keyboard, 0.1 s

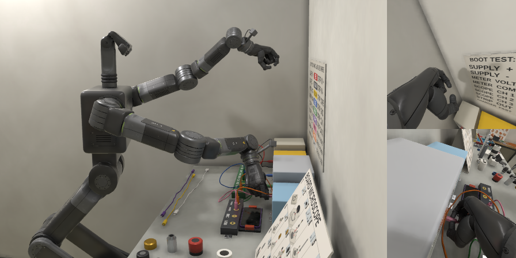R 257 553 1267, 40 92 0, -27 11 -96, 0, tips 16 37 105, 18 57 108, 7 45 62, -10 43 56, -22 42 51. L 347 81 1574, 43 90 -12, -78 30 -54, 9, tips 17 -30 107, 18 -64 108, 7 -44 74, -10 -40 66, -21 -39 59. Base. Camera 1339, -1 21 98, 100 5 0

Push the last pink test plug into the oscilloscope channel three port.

R> d2 L> x1
